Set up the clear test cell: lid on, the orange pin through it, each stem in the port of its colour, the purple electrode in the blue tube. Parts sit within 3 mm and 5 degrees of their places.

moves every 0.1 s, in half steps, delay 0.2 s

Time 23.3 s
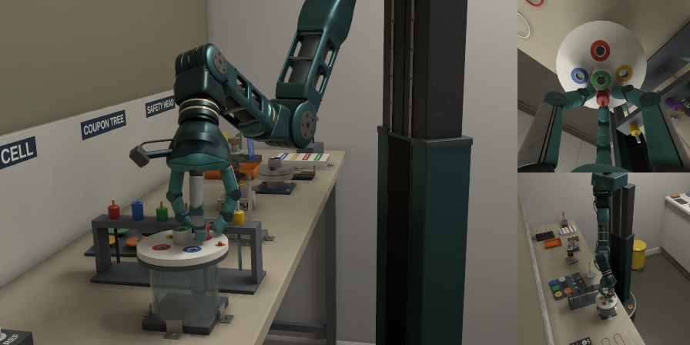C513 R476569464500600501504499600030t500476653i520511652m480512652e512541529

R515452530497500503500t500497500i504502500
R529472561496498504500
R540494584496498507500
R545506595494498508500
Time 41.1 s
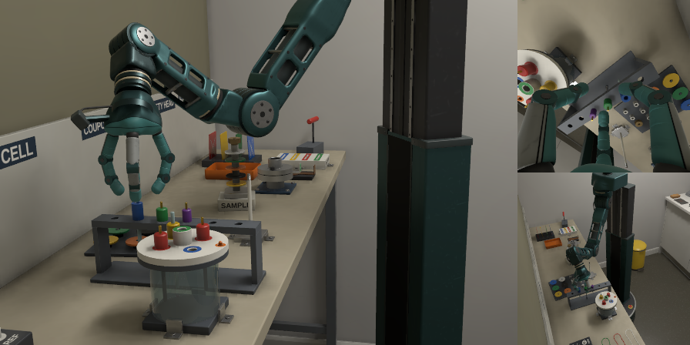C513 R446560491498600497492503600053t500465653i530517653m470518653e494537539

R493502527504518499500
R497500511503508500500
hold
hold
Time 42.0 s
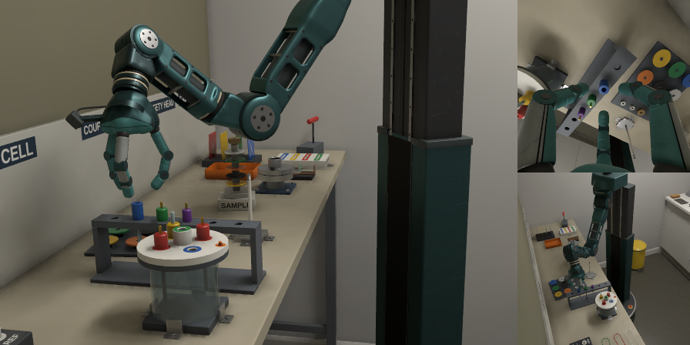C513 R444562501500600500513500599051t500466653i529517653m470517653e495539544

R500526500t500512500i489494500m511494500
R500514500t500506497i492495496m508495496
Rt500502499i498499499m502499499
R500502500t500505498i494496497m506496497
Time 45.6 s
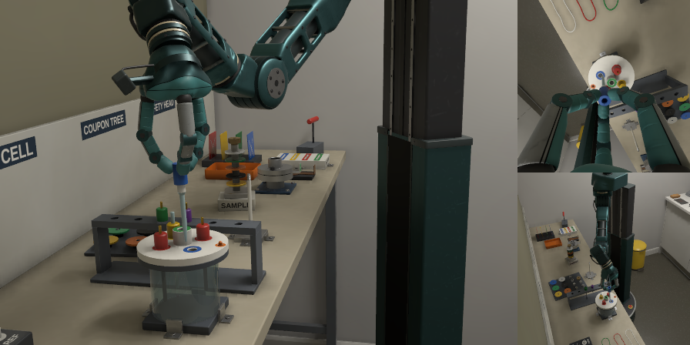C513 R471542453500600500460500592013t500486651i514508652m487507652e498520513

R511506497501500504500m521490487
R520510497503500506500t501515492i478487486m521490488
R517516497503500506500i479487486m520491488
R507522499t501515492i479487487m520491488
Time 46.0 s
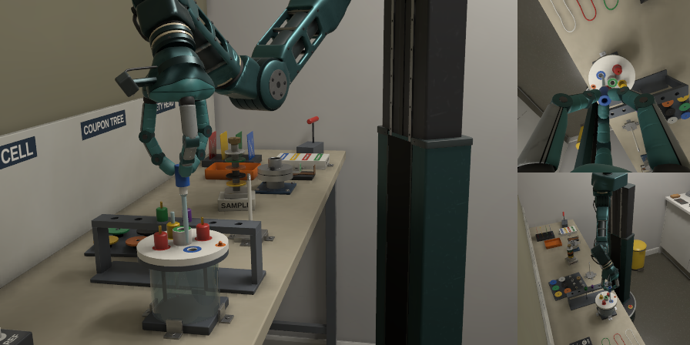C513 R472543452498600500460499592013t500486652i514508652m487507652e498521513

R500536500i479487487m520491488
R499550501t501514492i480487487m520491488
R499564501i480487487m520491489
R500570500t501514493i479487487m520491489
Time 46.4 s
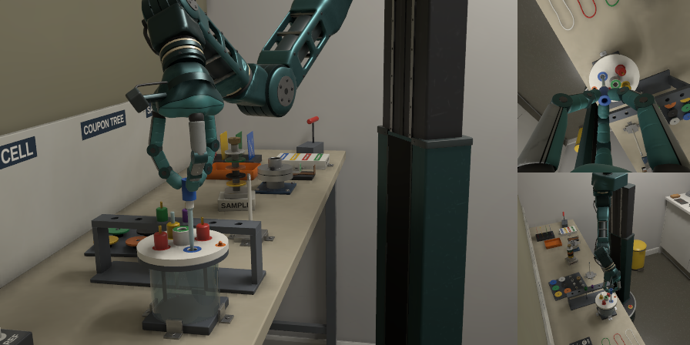C513 R473550452497600501460497592013t500486652i514508652m487507652e501524514

R500560500t501515492i479487486m520491488
R500546500t501515492i479487486m520491488
R500532500t501515492i479487486m520491488
R500526503t501514492i479487486m520491488
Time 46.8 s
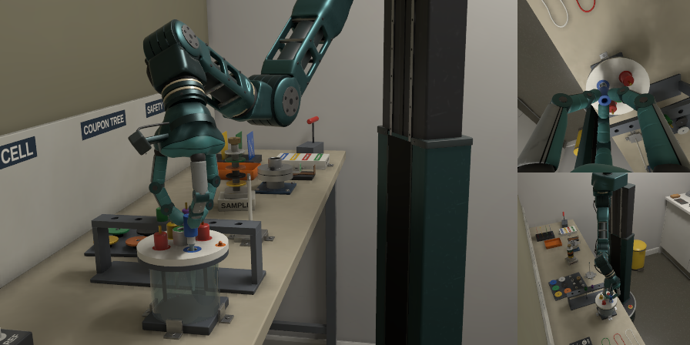C513 R473562452497600501460497592013t500486652i514508652m487507652e504529517

R500524503i479487487m520492489
R500522503t501515492i479487486m520491488
R500516500t501515492i478486485m521491487
Rt501516492i477486485m522491487
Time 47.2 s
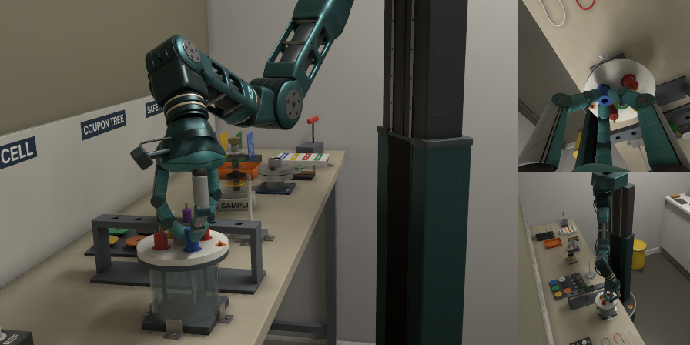C513 R473567452497600501460498592013t500486651i514508652m487507652e505530518

Rt501516492i477486485m522490487
Rt501517491i477485484m523490486
Rt501513494i482489489m518493491
R499506501t500504498i493496497m506497497
R499502501t500499500i501500500m499500500
Rt500499500
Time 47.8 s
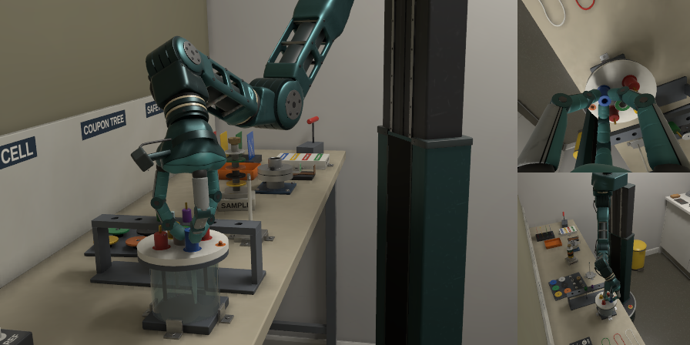C513 R473567452496600501460498592013t500486651i514508652m487507652e505531518

Rt500499500i501501500m499501500
Rt500498500i502501500m499501500
Rt500495500i504502500m496502500
Rt500494500m495503500
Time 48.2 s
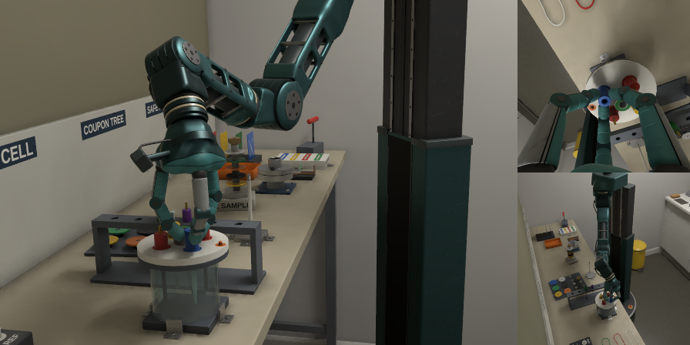C513 R473567452497600501460498592017t500484652i515509652m485508652e505531518

R500496500t500496500i502501500m497502500
R501486499t500493500i506503500m494504500
R500472503t500489500i510506500m490506500
R496458513499504499500t500488500i511506500m489506500
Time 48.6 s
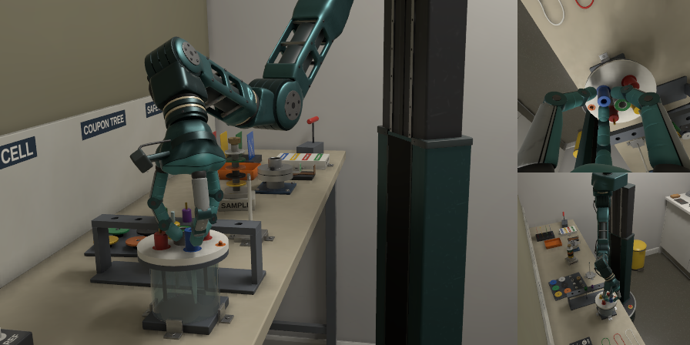C513 R473567452497600501460497592027t500478652i519511652m481511652e505531519

R487450529497512500500
R478460558496520501500
R469478580494528500500
R463496594496532499500
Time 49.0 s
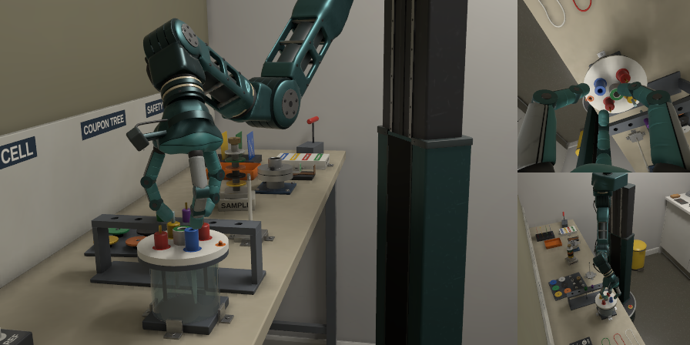C513 R473561454497600501462498593049t500467652i528516652m472516652e503530519

R462504596499534499500
R462512596500534497500
R462514593501534496500
R463516589503532497500
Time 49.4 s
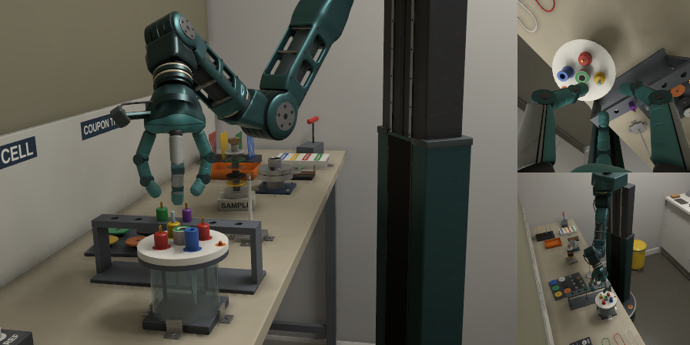C513 R465557473497600497485502599054t500465652i530518652m469518652e503538530

R466516580503528497500
R475514563503522497500
R482510542503514497500
R490506521503508500500
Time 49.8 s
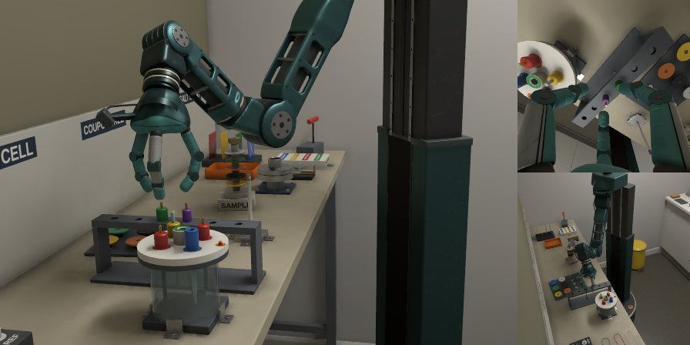C513 R457560492499600499508502600054t500465652i531518652m469518652e502543541

R496502507
R499500501
hold
hold
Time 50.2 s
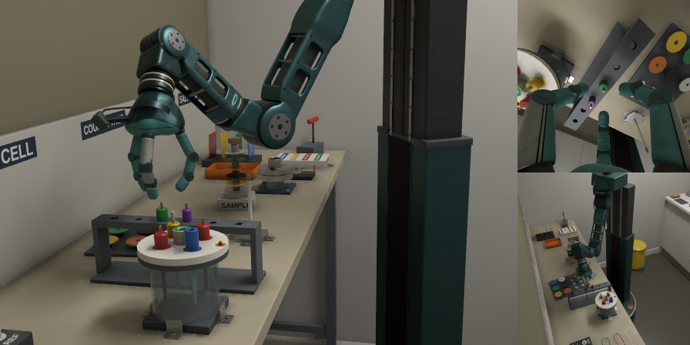C513 R455562498500600500516500599054t500465652i531518652m469518652e502544544

R500502500
R500516500t500505500i495497500m505497500
R501532499t500511500i490494500m510494500
R501542499t500511500i490494500m510494500
R503544500t500511500i490494500m510494500
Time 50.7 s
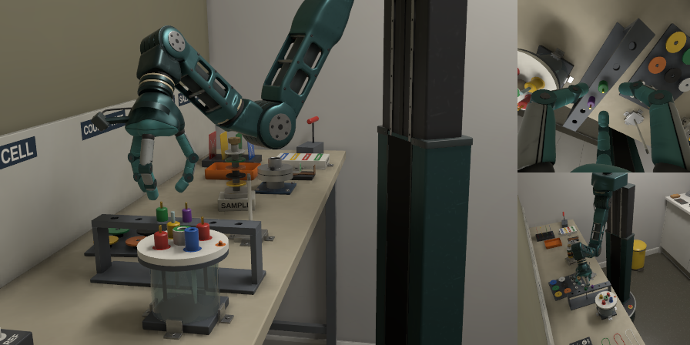C513 R455563498499600500516500599052t500466652i530517652m470517652e503544544

R500532500t500511500i490494500m510494500
R500518500499500499500t500506501i495497500m505497500
Rt500506498i491495496m509495496
R500502500500500500500t500513493i481489489m518489489
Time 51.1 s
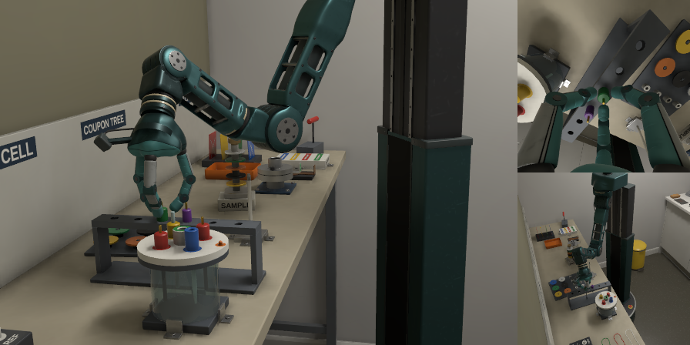C513 R455571498500600500516500599023t500481652i517510653m483510653e506546546

R500500500t500521487i473484480m527484481
Rt500521488i473484480m527484481
hold
Rt500520488m526485481
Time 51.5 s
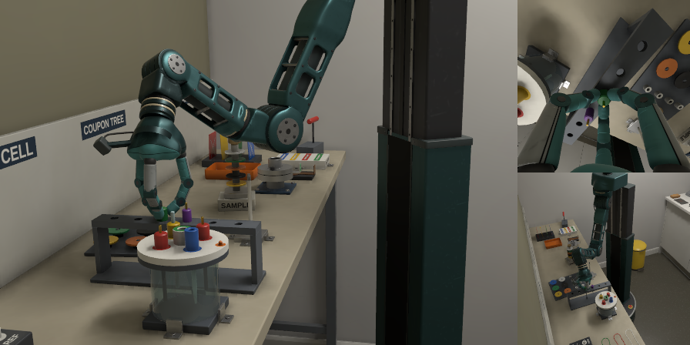C513 R455572498500600500516500599014t500485651i513508651m487508651e506546547

R500492500500502500500
R500482500500504500500
R500468500500510500500
R500454500500522500500
R500444500500532500500
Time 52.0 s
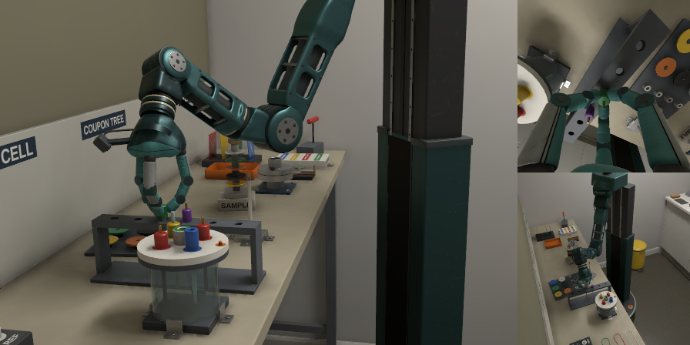C513 R455570498500600500517500599013t500485651i513507651m487507651e506546546

R500438500500538500500
R500434500500536500500
R500428500500528500500
R500428497499516501500
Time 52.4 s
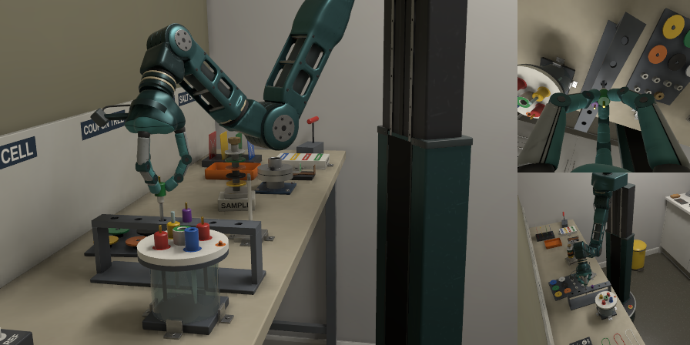C513 R455559498500600500537500593013t500485651i513507651m487507651e503544543

R502434490494502506500
R510452473491488508500
R528470448490476507500
R541482424493470501500
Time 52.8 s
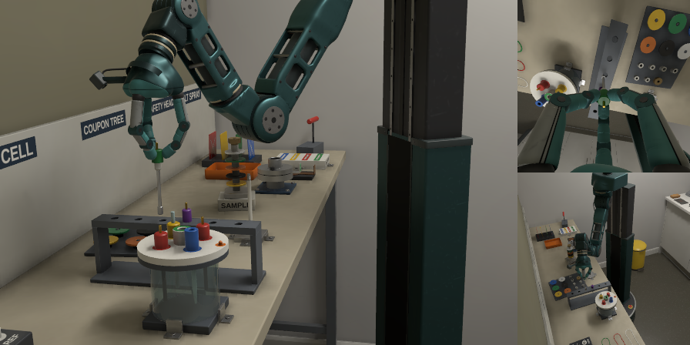C513 R455546498499600498549502587013t500485651i513507651m487507651e498539538

R548488409497468494500
R547490402502470490500
R538488399507472490500
R524488410510478496500
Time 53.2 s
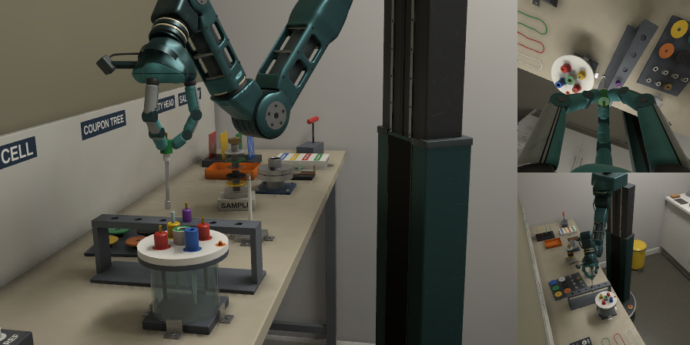C513 R462540483498600492531508595013t500485651i513507651m487507651e499536531

R508490431508484503500
R498494458504490504500
R496496479501494504500
hold
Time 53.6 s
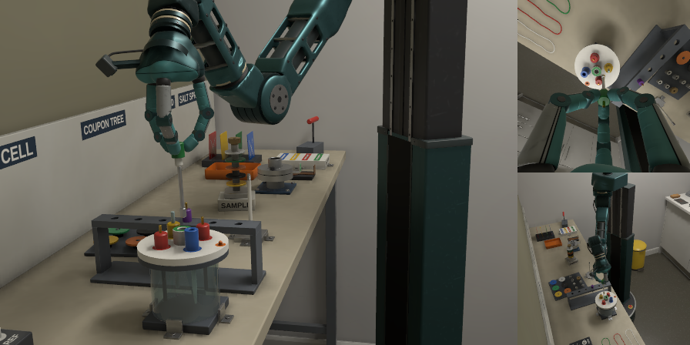C513 R468538464502600499515501599013t500485651i513507651m487507651e499527518

hold
R499500501
hold
hold
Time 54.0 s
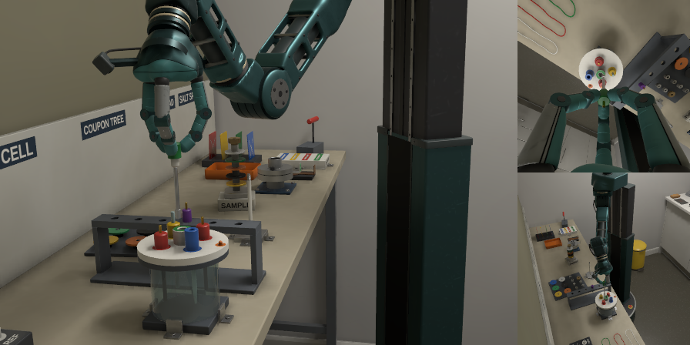C513 R467537461500600500512500599013t500485651i513507651m487507651e499525516

hold
R506506494501500501500
R510512487
R509518489
R504524496
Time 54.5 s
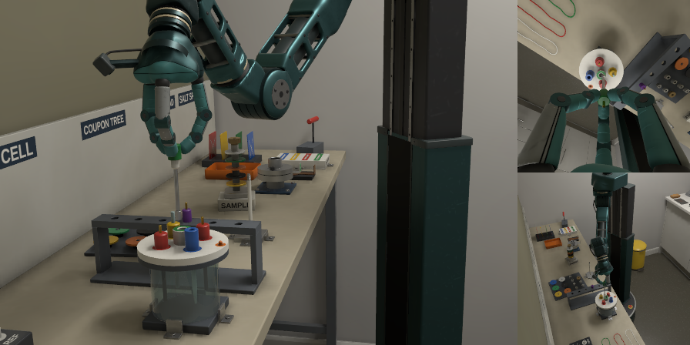C513 R468538461499600500512500599013t500485651i513507651m487507651e500525516

R500540500
R500554500
R500570503
R499582501
